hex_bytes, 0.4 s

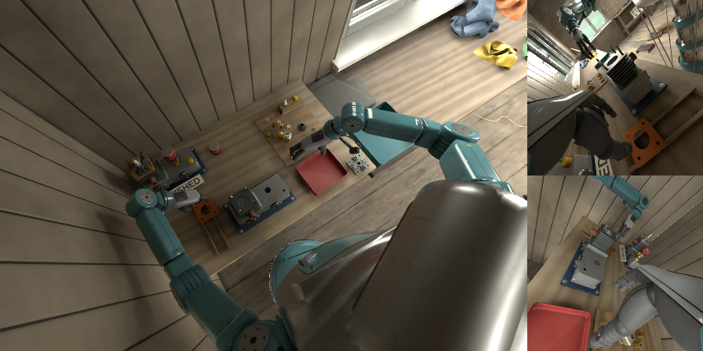R 140 819 382, 0 100 0, -99 0 -13, 90, tips 15 -6 124, 21 99 125, 4 100 125. L -271 878 213, 2 100 1, -86 2 -50, 34, tips 15 -16 124, 16 -86 125, 7 -44 75. Base. Camera 993, -3 94 35, 100 3 0

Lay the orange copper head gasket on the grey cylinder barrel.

8008008008008008000DB800800800800800800800800800800800800800800800B5B8007F1801801847801800800800800800800
